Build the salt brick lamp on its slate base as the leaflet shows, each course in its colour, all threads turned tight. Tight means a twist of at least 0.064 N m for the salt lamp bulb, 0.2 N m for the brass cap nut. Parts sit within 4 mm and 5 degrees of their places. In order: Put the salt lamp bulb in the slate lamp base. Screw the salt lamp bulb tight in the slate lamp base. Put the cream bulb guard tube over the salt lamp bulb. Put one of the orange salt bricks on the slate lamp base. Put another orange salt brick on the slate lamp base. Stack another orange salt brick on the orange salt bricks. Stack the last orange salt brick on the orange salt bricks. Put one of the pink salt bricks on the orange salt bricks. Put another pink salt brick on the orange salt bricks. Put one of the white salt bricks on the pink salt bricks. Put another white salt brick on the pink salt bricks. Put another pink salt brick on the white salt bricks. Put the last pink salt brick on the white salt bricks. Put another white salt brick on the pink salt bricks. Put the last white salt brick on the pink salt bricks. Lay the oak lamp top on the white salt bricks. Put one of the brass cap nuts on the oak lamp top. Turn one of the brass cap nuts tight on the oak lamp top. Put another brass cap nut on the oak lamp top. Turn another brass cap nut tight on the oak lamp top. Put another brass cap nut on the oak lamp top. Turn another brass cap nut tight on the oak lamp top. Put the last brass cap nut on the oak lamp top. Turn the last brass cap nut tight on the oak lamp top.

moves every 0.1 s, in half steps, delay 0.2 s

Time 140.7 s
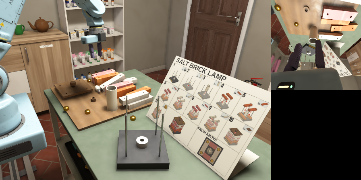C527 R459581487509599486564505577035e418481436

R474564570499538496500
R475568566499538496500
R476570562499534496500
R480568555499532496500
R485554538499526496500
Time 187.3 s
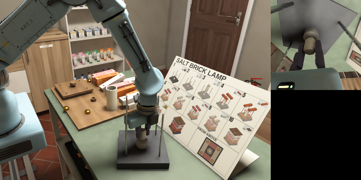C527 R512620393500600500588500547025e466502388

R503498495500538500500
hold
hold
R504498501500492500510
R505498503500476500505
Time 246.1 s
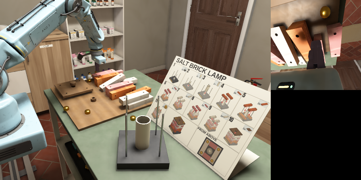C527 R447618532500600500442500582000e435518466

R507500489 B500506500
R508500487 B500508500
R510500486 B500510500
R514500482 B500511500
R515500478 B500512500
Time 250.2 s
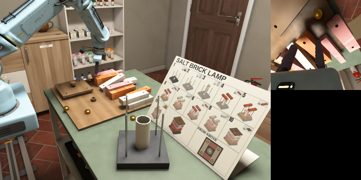C527 R446615530484599499494500600049e431510473

R501494496501534510500
R501496496501534510500
R501496496503534510500
R503496495503534510500e515496478
R503496495503534510500
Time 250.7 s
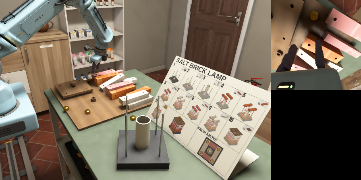C527 R447614529476597507527500596049e434509470

R503498495505534507500
R501498496505534507500
R503496495505534509500
R505498495507534509500
R503498495507534507500
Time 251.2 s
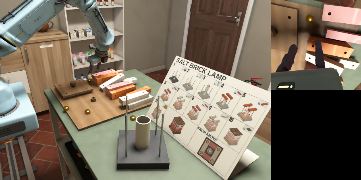C527 R447613527472594519557500582049e436507465

R503498495507534505500
R505498495509534505500
R507500495509536507500
R505500495509534505500
R505500495509534505500
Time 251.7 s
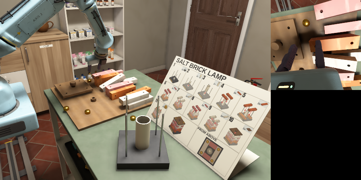C527 R449612526475590535581500559049e439505459

R505500495509534505500
R505502495508534503500
R503502495510534503500
R505502495510534503500
R509502495510534501500
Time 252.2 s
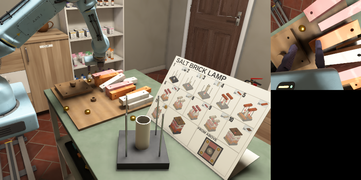C527 R450613525485586549596500529049e442504451

R508502497510534501500
R507504495510534501500
R507504495510534499500e537534458
R507502493510534497500e531534465
R507502495510534497500
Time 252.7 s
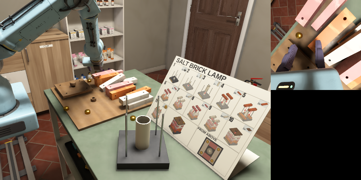C527 R452613524502580559600500496049e451510440

R507502495510534497500
R507504495510534497500
R507504493510534497500
R507502493511534494500
R507502493509534493500
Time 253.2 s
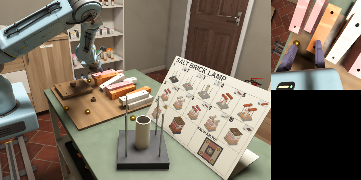C527 R455614522527574562592500460049e459521433

R509504493507534493500
R507506495507534493500
R507506495507534493500
R507504493507534493500
R505504493507530493500e497518535
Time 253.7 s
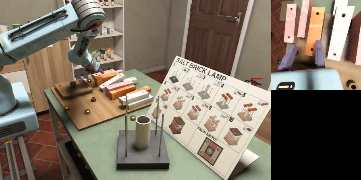C527 R457615520548568556576500435049e461525437

R503504495505524493500
R504502497503516495500
R502500500502508498500
hold
hold
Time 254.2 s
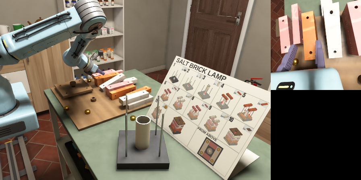C527 R458616519564562546558501418049e460529445

hold
R502514500498502500500
R502528500
R502538502
R502540502
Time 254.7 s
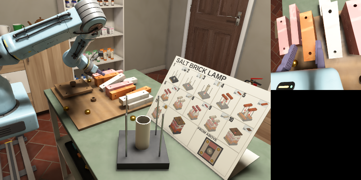C527 R458618519565562544556500417049e460530447

R502534502e511538505
R500522500
hold
R500502500
hold
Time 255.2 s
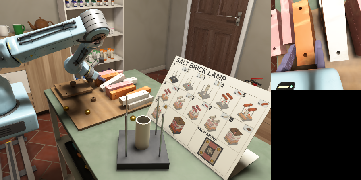C527 R459627519565562544556500417049e462539449

hold
R498500502500502500484
hold
R497500505
hold
hold
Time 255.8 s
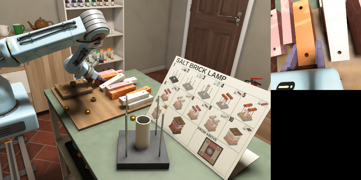C527 R458627519566562543555500417040e462539449

hold
R500490500500500500490
R500476500
R500454500
R501436496502502498500
R505420489502506498500e481430477
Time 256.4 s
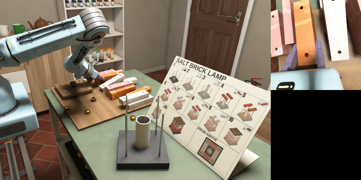C527 R458623519565562543555500417040e460534449

R509410480502510500500e475420465
R515412466500512500500e469416456
R521414451500514498500e468416444
R527426436502514498500
R533438423502512500500
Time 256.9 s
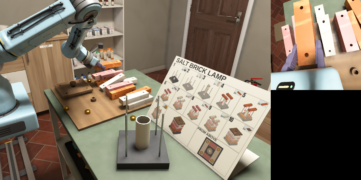C527 R460603515568562539550500413040e455517441

R538450414500512500500e472444415
R540460410500514498500e474456415
R541466407500514498500e472464415
R541472405500512500500e470468415
R543476405500512500500e468472418
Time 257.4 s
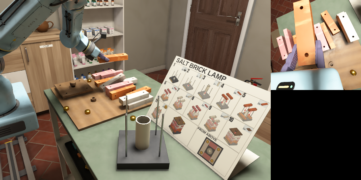C527 R470587493573562530538500408040e447499420

R543480403500514500500e467478422
R541480403502514498500e465482424
R541482403502514498500e463486426
R543484403500514500500e464490428
R543486401500512500500
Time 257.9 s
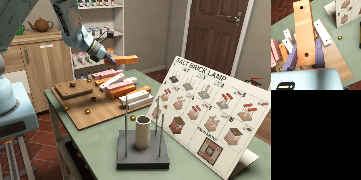C527 R481581467576562521527500404040e438492397

R543488401500512498500
R543488401500514498500
R543490403500514498500e468502446
R543492403502514498500e472508443
R539498408502512500500e477512451
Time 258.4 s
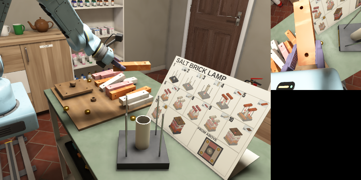C527 R493577439578562511515499401040e427490379

R535504418500510500500e486514458
R527510436500510498500e496518468
R518512457500508498500e501516478
R509506480
hold
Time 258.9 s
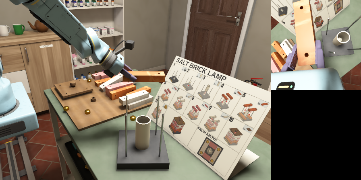C527 R503578416579562503504500400040e422493367

R500498500
hold
hold
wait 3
R495504482502500498500
R491510463
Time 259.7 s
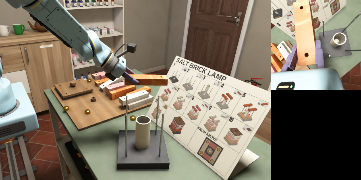C527 R504579413579562501502499400040e422494366

R487516449501500496500
R487518451501500496500
R491518463
R495512480502500498500
R499506494
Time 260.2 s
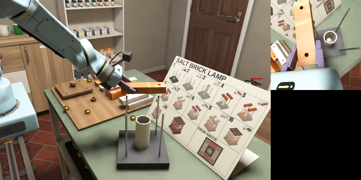C527 R502583402580560502502500400040e418498357

R500500498
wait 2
R500500500
R500504500
R500508500
R500510500
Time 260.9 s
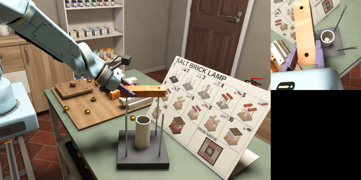C527 R502584401580560502502501400040e418500354

R500508500
R500508500
R498506500
hold
hold
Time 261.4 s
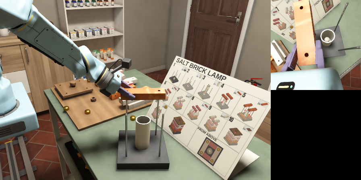C527 R502587400580560502502501400040e420503353

hold
R500510500
R500526500
R500542500
R500550500
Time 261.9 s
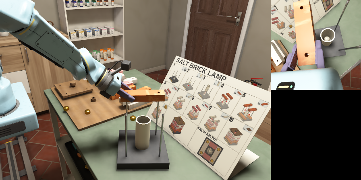C527 R502589400580560502502501400040e420504352

R500556500e531562473
R500558500e529566476
R500560500e527566478
R500558500e524564482
R498560500500500500500e522564483
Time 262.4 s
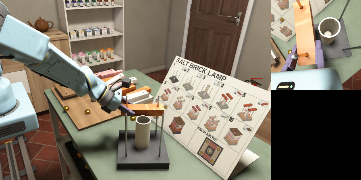C527 R502605400580560502502500400040e428519346

R498558500e520562485
R500558500e518562487
R500554500502500500500e512558486
R498544500e509548491
R500530500e505536491
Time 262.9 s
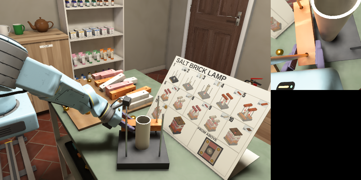C527 R502622400580560502502500400040e435536342

R500518500e503522495
R500508500e502510500
R498502500e500504500
Re498502498
hold
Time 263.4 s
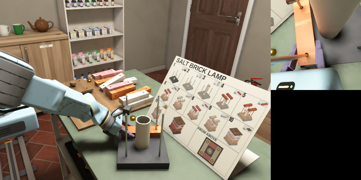C527 R502628400580560502502501400040e436545341

hold
R500500500500500500510
R500500498500500500509
hold
hold
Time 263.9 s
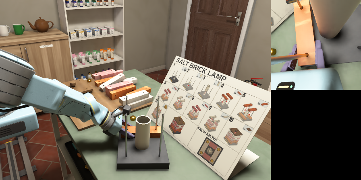C527 R502628400579561502502501400043e437544341

hold
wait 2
R490486499
R478466499
R467442497500498500500
R465426497
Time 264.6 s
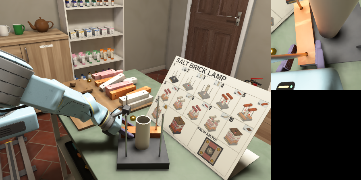C527 R501627400579561502502501400049e436543341

R474412500498496502500e454402506
R484404502498492502500e448392519
R494400501498492502500e442384530
R498398502498492502500
R501396510500490502500
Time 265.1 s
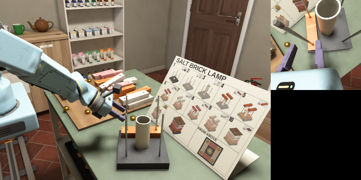C527 R493606400579561505506500400049e425520342

R502400516500490502500
R506408529498492502500
R507420548498492502500
R510440569500490502500
R512460585500490500500
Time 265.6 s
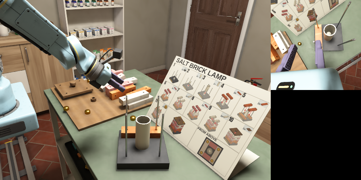C527 R494578404577563511514500401049e408491358

R514480597498492500500
R510496602498492502500
R506504602500490502500
R505508604500490502500
R502514603500492502500e555514547
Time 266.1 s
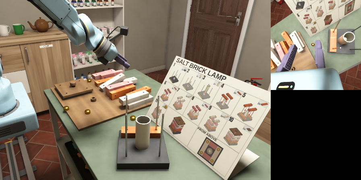C527 R496568428575564517523499403049e412481378

R497518605500490500500e557520546
R492520600498490500500e554520551
R486522603498490502500
R482526600500490502500
R473530597500490502500
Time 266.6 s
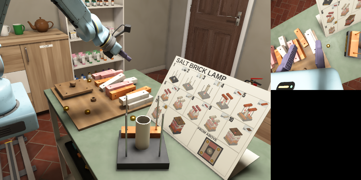C527 R496572457572565524532499405049e427485392

R467532592500492502500e545530558
R460534590500490500500e545532558
R456540585500490500500e541534563
R449544582498490502500e538536567
R446550576498490502500e536540568
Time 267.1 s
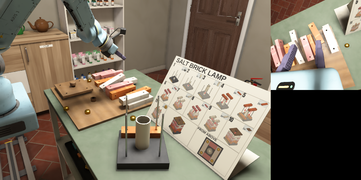C527 R489581483569567529540500408049e440492408

R443552571500490502500e532544568
R441558565500490502500e530548568
R442562559500492502500e530554570
R447570552500492502500e530562568
R450578545500490502500e530570566
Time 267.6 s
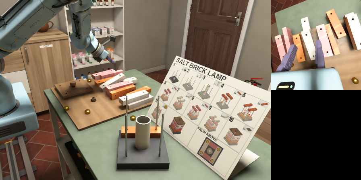C527 R473595504564568535548500412049e450504427

R455580539498490502500e529574559
R462576534498492502500
R471564524500492500500
R480544517
R489522508
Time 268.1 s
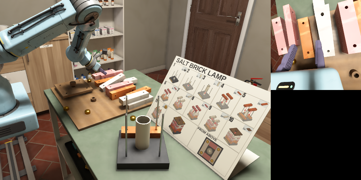C527 R460616516560569539555500416049e457523445

hold
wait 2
R500500500
hold
R500508500
R500522500
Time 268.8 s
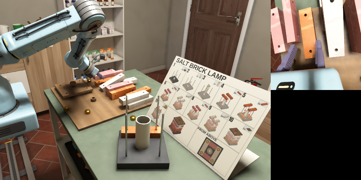C527 R457622518560569541557500418049e458528449

R500532500
R500540500500502502500
R500538500
R500528498e510530501
R500514498
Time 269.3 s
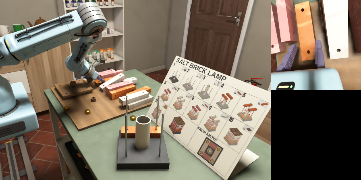C527 R457630518559570540556500417049e460536451

R500506500
hold
hold
hold
R498500502500500500484
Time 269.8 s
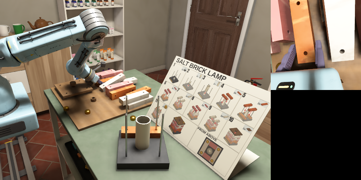C527 R457633518559570540556500417049e461539451

hold
R498500502
R498500502
hold
hold
R500500500500500500490
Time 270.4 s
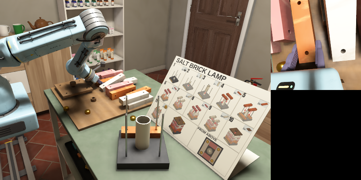C527 R457633519559570540556500417040e461539451

hold
hold
hold
R500490500
R500478500
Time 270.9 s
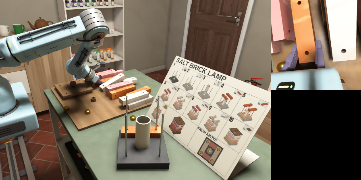C527 R457633519559570540556500417040e461539452

R500458500
R500440498502502498500
R503422492502506498500e479430481
R506412483500508498500e475422469
R512412470500508500500
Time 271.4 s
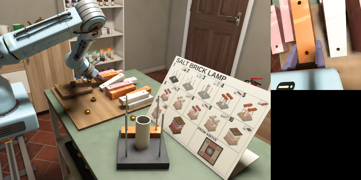C527 R457623518560570540555500416040e459530450

R514414460502510500500
R522420444502512498500
R525430434500510498500e468430430
R529444423500510500500e473442421
R533452417500510500500e468448420
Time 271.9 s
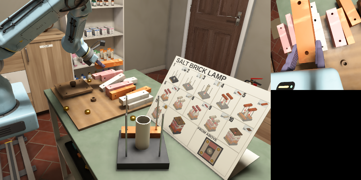C527 R461600507563570534547500412040e450507438

R534460412500510498500e468456420
R535466408500512498500e468462418
R535470406502512500500
R535474406502510500500
R535478408500510498500
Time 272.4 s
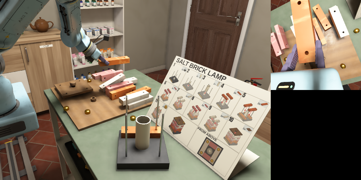C527 R471588483566570527538500408040e441494415

R535480406500512498500e464480428
R535482404500512500500e463486426
R537482404500510500500
R537484406500510500500
R537486404502512498500
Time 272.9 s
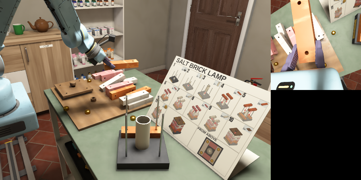C527 R480582457569570520529500404040e431487395

R535486404502510498500
R535486406500510498500e464498448
R535488406500512498500e467502452
R537490404502512500500e470502458
R537488404502510500500e471502464
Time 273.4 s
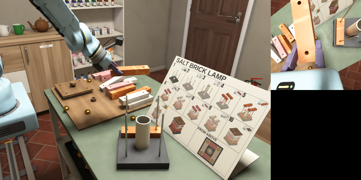C527 R490579430571569514519500402040e419484380

R537488404500510498500e475504467
R537492404500510498500e482506470
R537494406500510498500e486508472
R533500408500510498500e492512473
R529504419502510498500e498516474
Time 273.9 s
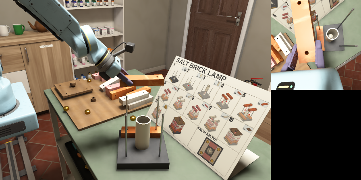C527 R501577403572569507510500400040e412485370

R524508438502508498500e505518475
R516510457500506500500e505516479
R507506479e504510487
Re501504494
hold
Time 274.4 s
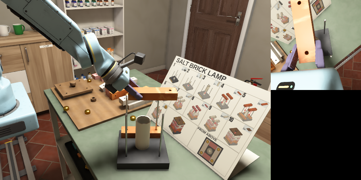C527 R507579386572569502502500400040e412489364

hold
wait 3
R494502483
R485508464502500498500
R477514449501500496500
R474518447
